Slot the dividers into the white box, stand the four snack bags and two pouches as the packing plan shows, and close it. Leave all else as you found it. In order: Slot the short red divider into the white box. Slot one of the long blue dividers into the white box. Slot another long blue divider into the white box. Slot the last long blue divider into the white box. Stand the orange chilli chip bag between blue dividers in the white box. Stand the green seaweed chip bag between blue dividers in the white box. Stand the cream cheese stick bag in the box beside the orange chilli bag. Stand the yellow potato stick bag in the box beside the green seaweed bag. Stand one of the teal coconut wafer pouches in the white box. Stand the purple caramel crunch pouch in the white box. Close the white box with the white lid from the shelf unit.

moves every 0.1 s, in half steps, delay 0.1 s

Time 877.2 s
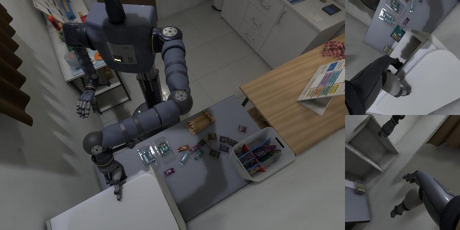C565 R372733361493562422505422438096t515488623i521606624m504606625r487607622l472604602e339692479 L449673254521537410509407464056t515491624i524420625m506420625r490459566l478461559e503641327

L498506512
L496506518t501487499
L496504520t502486499r501500500
L494504520t502485499
L496506516t503485499
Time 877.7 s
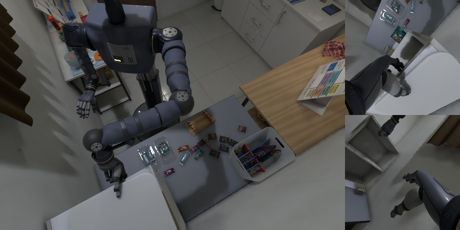C565 R372733361493562422505422438096t515488623i521606624m504606625r487607622l472604602e339692479 L448673257521537410508407464056t513491625i524420625m506420625r490459567l478461559e504641327

L500506510t503485499
Lt503484499
Lt503483498
Lt504483498
Lt504482498
L502508504
